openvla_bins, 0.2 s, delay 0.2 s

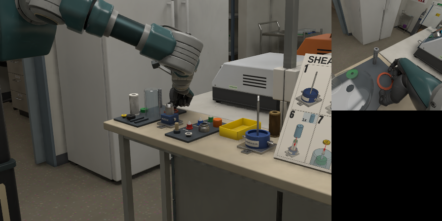R 21 -1 1637, -30 87 39, 36 -27 89, 39, tips 16 9 115, 15 83 116, 6 44 74, -10 40 66, -22 39 60. Base. Camera 462, -4 -96 -27

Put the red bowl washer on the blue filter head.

128 131 129 128 128 128 78 128 129 127 128 126 127 128 128 128 128 128 128 128 128 128 128 128 128
